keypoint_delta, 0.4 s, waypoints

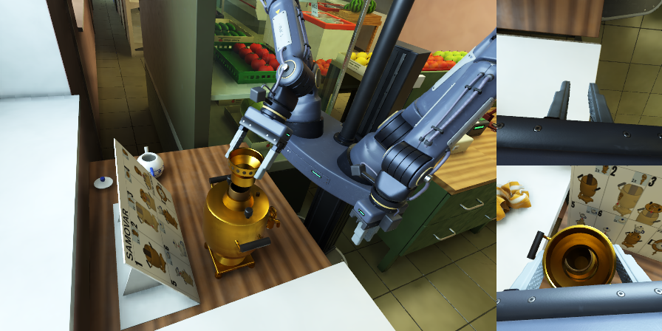R 46 396 511, -40 81 -42, -73 -1 68, 83. L 346 508 420, 1 100 0, 92 -1 40, 24. Base. Camera 752, 8 61 78, 99 -14 0

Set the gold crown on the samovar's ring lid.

R494501491496498504509500490 L500500500 B500500500
